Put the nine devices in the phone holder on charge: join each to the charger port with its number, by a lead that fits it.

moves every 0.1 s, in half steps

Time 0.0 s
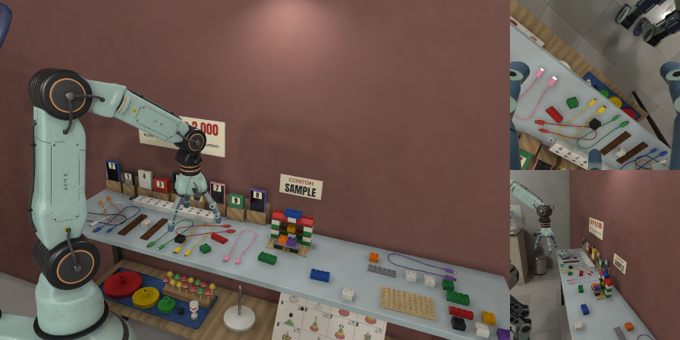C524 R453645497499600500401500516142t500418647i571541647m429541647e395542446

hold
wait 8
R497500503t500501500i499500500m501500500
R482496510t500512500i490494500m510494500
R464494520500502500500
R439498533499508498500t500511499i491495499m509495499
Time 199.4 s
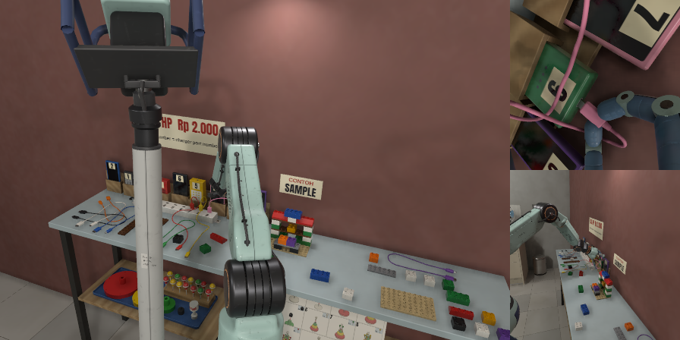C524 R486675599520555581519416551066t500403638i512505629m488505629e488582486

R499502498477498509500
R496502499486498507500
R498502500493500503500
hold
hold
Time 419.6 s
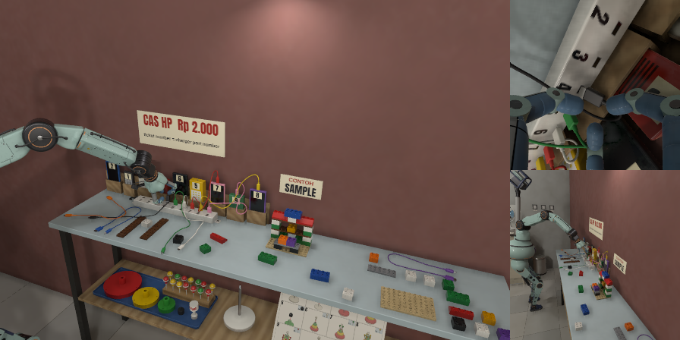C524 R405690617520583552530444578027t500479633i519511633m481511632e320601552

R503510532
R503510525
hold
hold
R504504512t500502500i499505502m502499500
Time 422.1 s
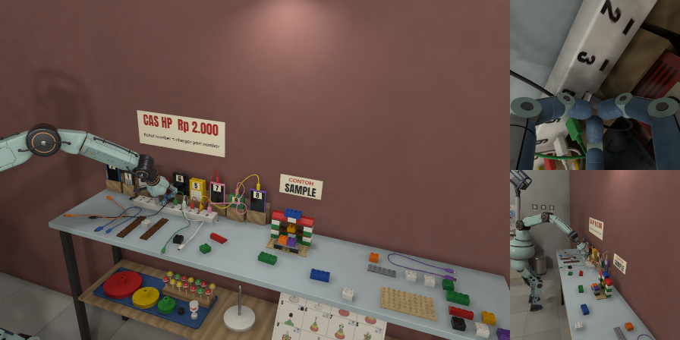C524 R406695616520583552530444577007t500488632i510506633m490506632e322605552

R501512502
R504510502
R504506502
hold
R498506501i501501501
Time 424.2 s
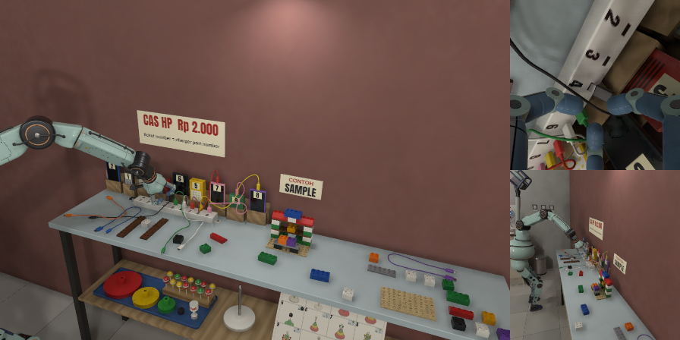C524 R404689612520583552529444577027t500478632i519511633m481511632e320598550

R504508539
R508508541
R507512537
R506510528
R503506518
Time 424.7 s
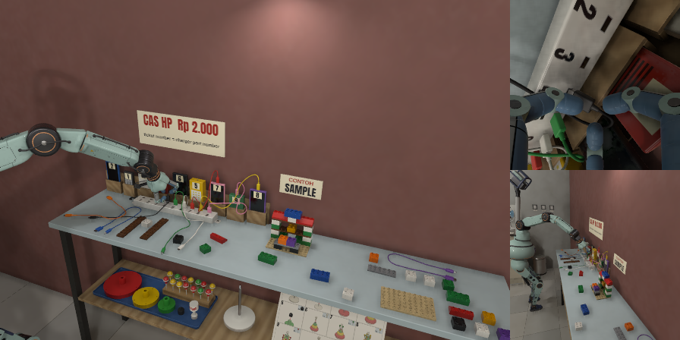C524 R405691621520583552529444578025t500478632i518505631m481511632e321606553

Ri501505502
R503508510i502506503
hold
R500506507i503509504
R497502500i503510505
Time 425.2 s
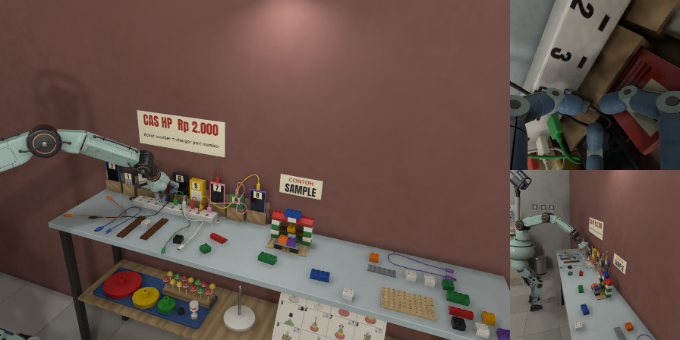C524 R406691621519582553529443577025t500478632i518503630m481511632e321606553

R496496491i503511505
R494492482i503511504
R494492477i501511502
R493498473i500506500
R495500476i499497498
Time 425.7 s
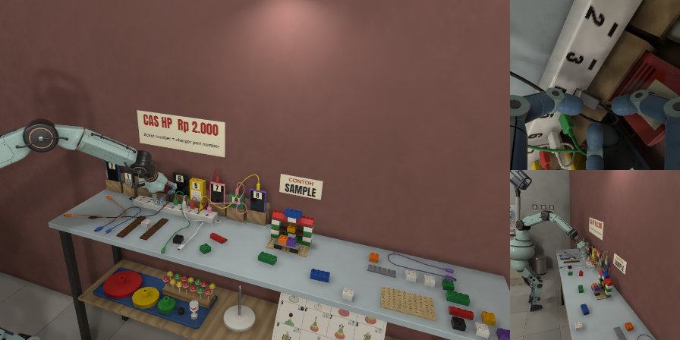C524 R404690617520583552529444577030t500478632i520517635m481511632e320601552

R497500485i499494498
hold
hold
hold
Rt500506506
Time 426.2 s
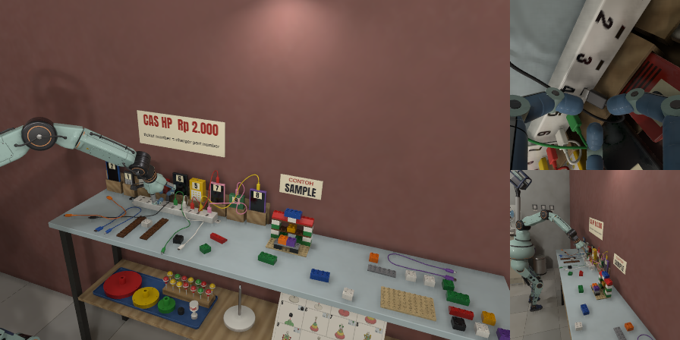C524 R404690615520583552530444577027t500478632i519511633m481511632e320599551

Rt500509503
Rt500515495
Rt500516492
Rt500516491
Rt500515490
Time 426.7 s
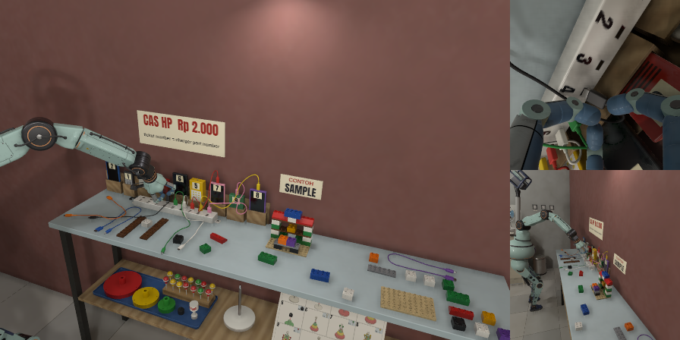C524 R404690615520583552530444578013t500500628i519511633m481511632e320599551

Rt500514489
Rt500513488
Rt500512488
Rt500511488
Rt500510489
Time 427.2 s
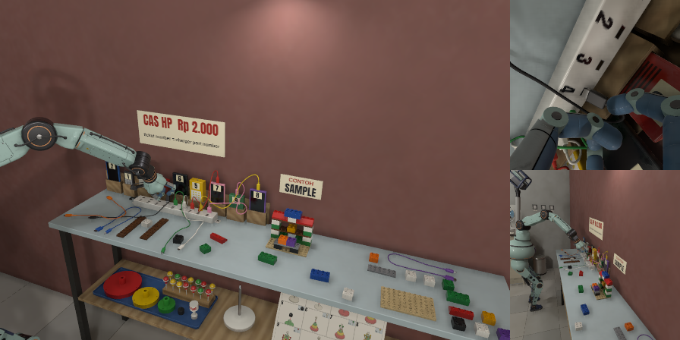C524 R404690615520583552530444578025t500519609i519511633m481511632e320599551

Rt500509489
Rt500507492
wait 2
Rt500501500
Rt500501501
Rt500501502
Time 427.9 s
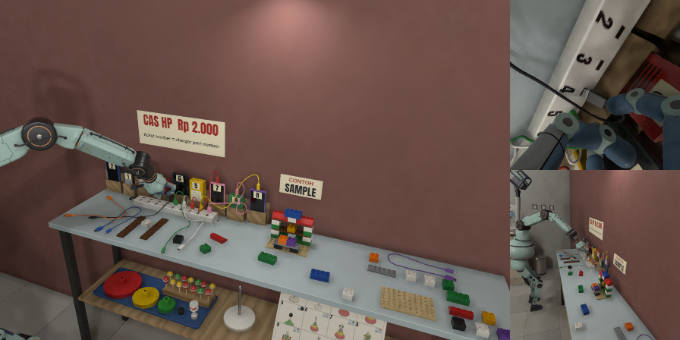C524 R404690615520583552530444578032t500529602i519511633m481511632e320599551

hold
Rt500500501
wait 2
R494508499508500494500
R489516495517498485500
R489518495519498482500t500500499i500499500
R492518499519500482500
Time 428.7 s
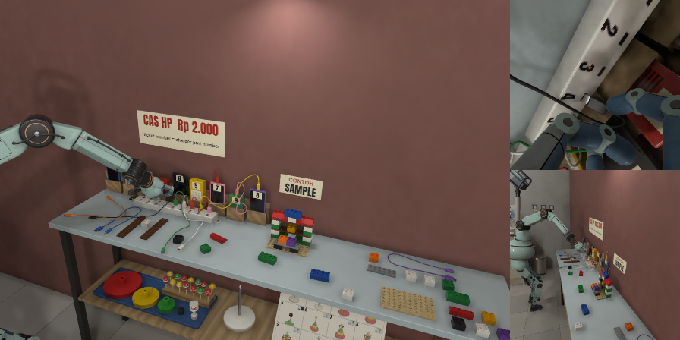C524 R402693614526576560524435572032t500528602i519511633m481511632e319596550

R494516505518500484500t500500501
R497514510515498487500t500500501
hold
R501502502502500496500
R500500500t500500499
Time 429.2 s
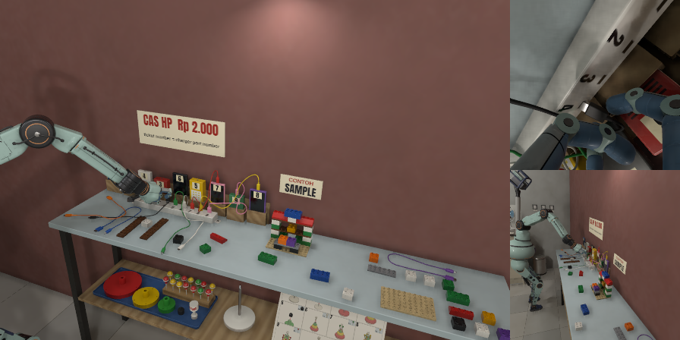C524 R401695616533567567517426565031t500528602i519510633m481511632e319597550

hold
R501500502
R505504506
R509508513t500500501
R513508511
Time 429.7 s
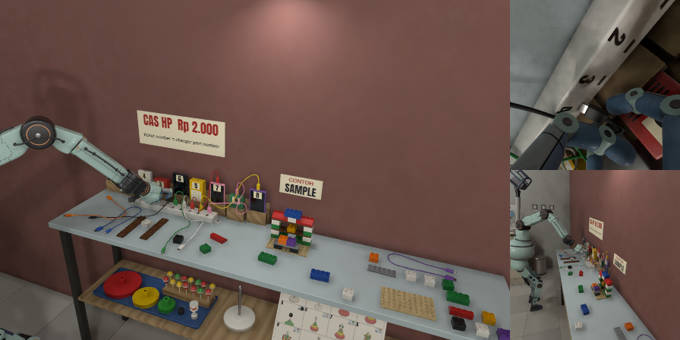C524 R402696617533566567517426565031t500528602i519510633m481511632e319599551

R514504502
R513500501
R511504502t500500499
R509506506
R506506508
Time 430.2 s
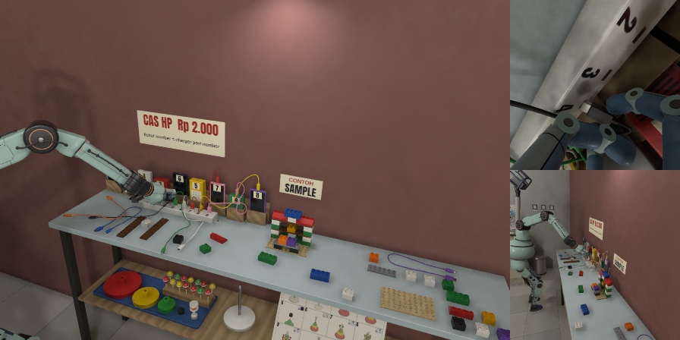C524 R406697618533567567517426565031t500528602i519510633m482510632e321602551

hold
Rt500500501
hold
hold
Rt500500498i496498501m504498501
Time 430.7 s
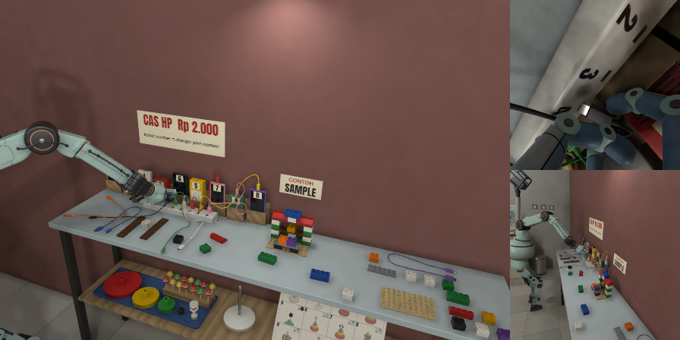C524 R406698619533566567517426565031t500528602i519510633m482510632e321603551

Ri494497499m506497498
Ri493496495m507496495
Ri493496495m507496495
Rt500500501i492497495m507496495
Ri492498495m507497495
